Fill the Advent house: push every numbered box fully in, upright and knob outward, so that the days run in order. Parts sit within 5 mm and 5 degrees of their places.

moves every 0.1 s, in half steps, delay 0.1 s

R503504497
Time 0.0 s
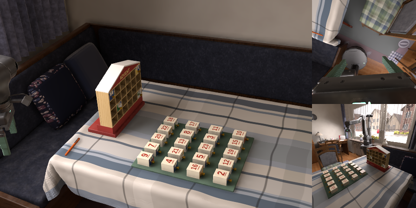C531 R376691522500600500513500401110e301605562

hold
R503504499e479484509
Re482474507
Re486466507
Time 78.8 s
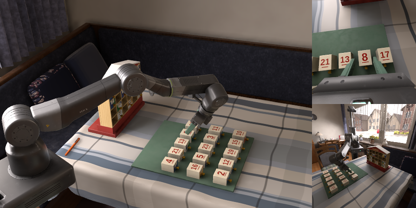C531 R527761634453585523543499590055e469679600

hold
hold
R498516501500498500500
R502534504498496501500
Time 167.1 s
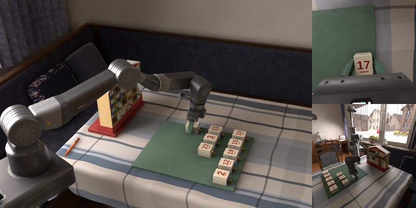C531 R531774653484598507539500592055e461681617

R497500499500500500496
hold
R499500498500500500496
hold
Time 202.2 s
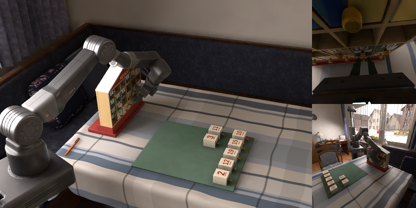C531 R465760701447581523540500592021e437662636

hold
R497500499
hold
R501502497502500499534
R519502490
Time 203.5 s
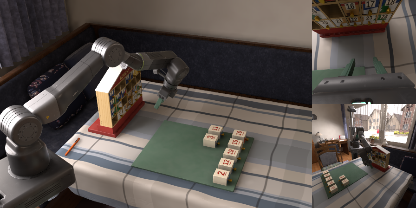C531 R495756679459590518540500592055e447661626

R581480418492498481500
R581482418491500480500
R579484419491500480500
R580486421491498480500
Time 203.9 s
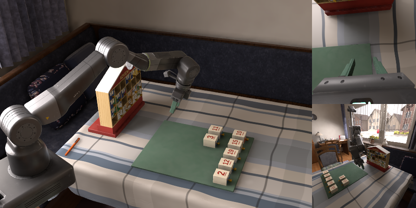C531 R513751661473595512539499592055e452658618

R581490418492498481500
R583496417492500481500
R583502418492500481500
R578512420491500482500
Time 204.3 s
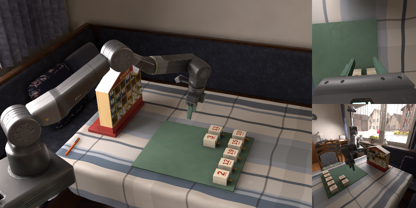C531 R532749644486599506538499592055e457658611

R573520425492500484500
R560534439495500487500
R544542454496500488500
R524542473495498491500
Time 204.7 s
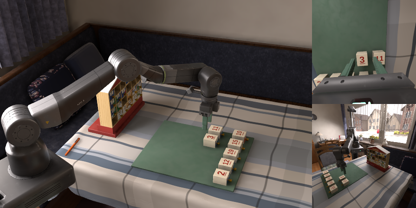C531 R547755629496600502538500592055e464665604

R508536489
R501526497500500496500
R499516498
hold
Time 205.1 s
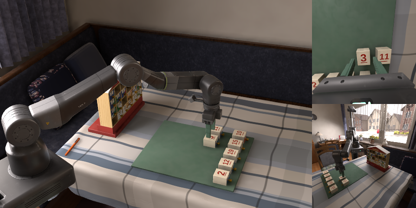C531 R549762626500600500537500593055e465670604

hold
hold
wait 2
R497516499500502500500
R499534498498504501500
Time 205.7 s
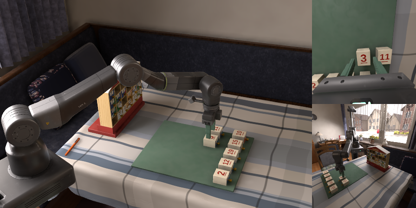C531 R549763626501600500538500593055e465670604

R499548498
R499548498
R497540499
R497528499502500499500
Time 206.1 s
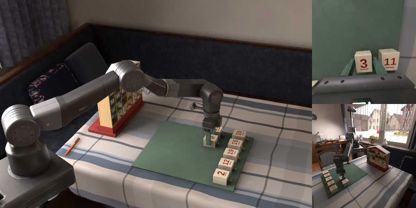C531 R549772626500600499539501592055e467677604

hold
R497504499
hold
R497500499500500500496
hold
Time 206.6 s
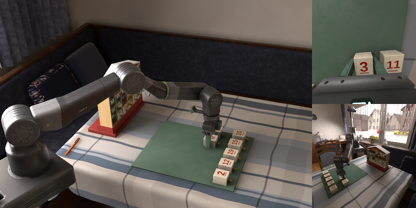C531 R549775626500600500539500592055e467679604

hold
hold
R498500501500500500496
hold
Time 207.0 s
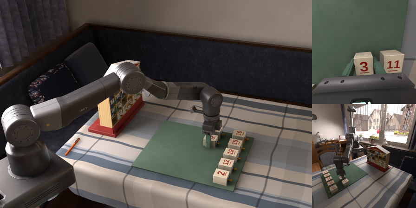C531 R549775626500600500539500592047e467679604

R497500499500500500496
hold
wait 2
R498500501500500500496
hold
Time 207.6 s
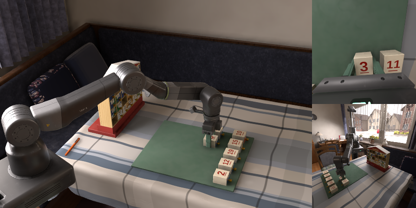C531 R549775626500600500539500592045e467679604

hold
R497476499
R496452500
R490434503
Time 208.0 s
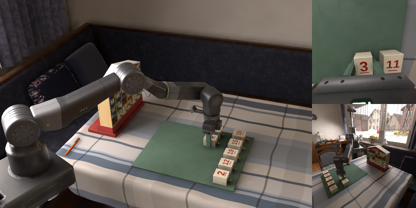C531 R549774626499600500539500592045e467678604

R481432508
R459436517
R433448527
R411462538
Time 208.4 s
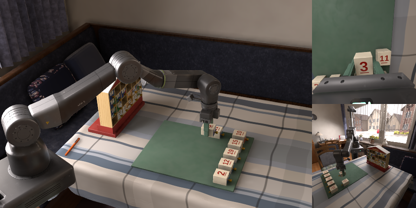C531 R545759628500600500539500592045e463664604

R402476541
R396494544
R396508544
R398522543500502500500
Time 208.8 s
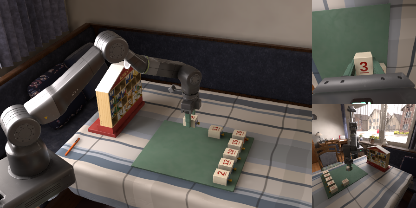C531 R528754635500600500539500592045e452646609

R403532540
R420544533
R441550525
R464548513
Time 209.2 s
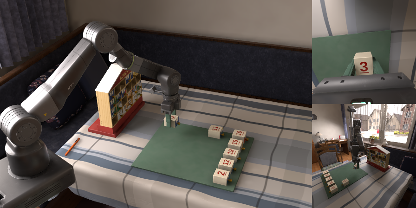C531 R505760645500600500540500592045e443641615

R480540506
R492528502
R496520500
hold
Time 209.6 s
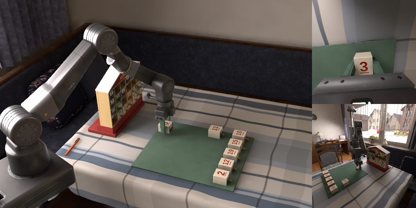C531 R500769647500600500540500592045e442644619

hold
R500500500
hold
hold
hold
